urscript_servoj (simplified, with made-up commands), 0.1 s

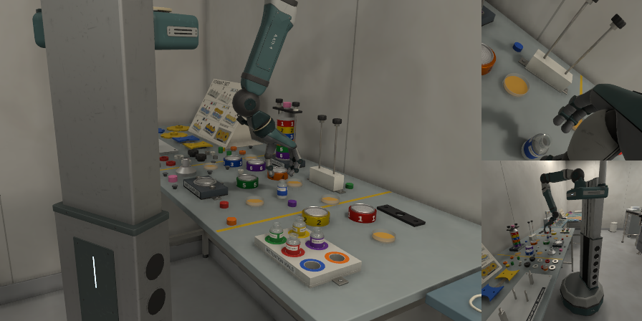R joints 44 80 121 -58 0, 331 -244 83, 0 0 -100, 71 -70 0, 43, tips 15 18 124, 24 76 125, 7 76 125. Torso joints 980. Base. Camera -742 -731 444, 83 48 -27, 51 -86 1
servoj([0.7748, 1.3952, 2.1076, -1.0069, 0.0021])
rq_move(142)
set_thumb([0.015, 0.018, 0.124])
set_index([0.024, 0.076, 0.125])
set_middle([0.007, 0.076, 0.125])
set_torso([0.980])
set_base([0.000, 0.000, 0.0000])

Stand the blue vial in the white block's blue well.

servoj([0.7719, 1.4289, 2.0685, -1.0013, 0.0047])
rq_move(148)
set_thumb([0.016, 0.021, 0.124])
set_index([0.024, 0.075, 0.125])
set_middle([0.007, 0.075, 0.125])
set_base([0.000, 0.000, 0.0003])
